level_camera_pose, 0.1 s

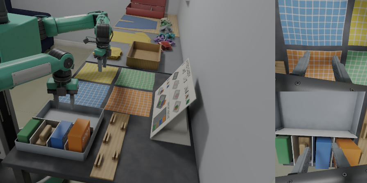R -244 557 717, 0 100 -1, 99 0 10, 47. L -142 551 1088, 0 100 0, 28 0 96, 49. Base. Camera 1523, 6 53 84, 99 -11 0
R439639429500600499599500510047 L465638522500600500528500596049 B500500500

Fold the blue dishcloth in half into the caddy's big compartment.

R437640438500600499598500522047 L464640521499600500527500596049
